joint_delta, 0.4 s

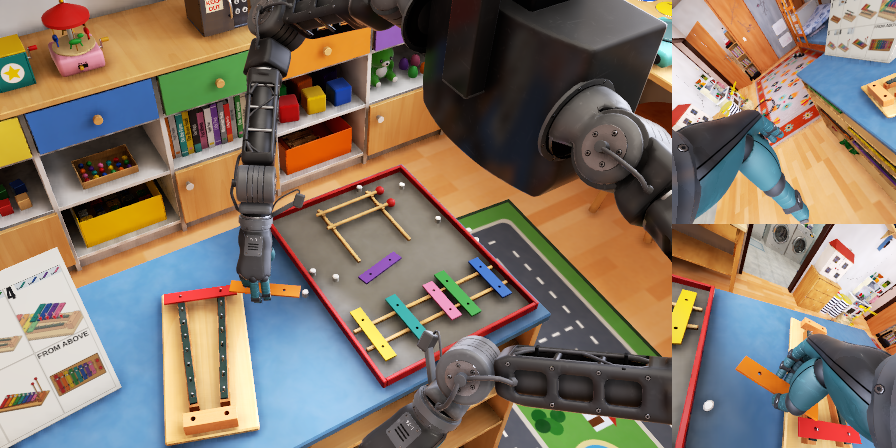R joints 38 60 -83 110 47 -34 6, 379 -188 83, -7 -8 -99, 58 81 -11, 22, tips 15 29 124, 24 65 125, 7 65 125, -10 43 55. L joints 33 83 -62 130 30 -52 67, 429 318 239, 0 0 -100, -100 0 0, 96, tips 15 12 123, 21 -106 124, 4 -106 125, -13 -107 122. Torso joints 509. Camera 716 664 1171, -36 -61 -71, -86 50 1

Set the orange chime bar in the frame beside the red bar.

R618423485282890442050485t501510497i499495498m500494498r500499500 L500501500500501501499500
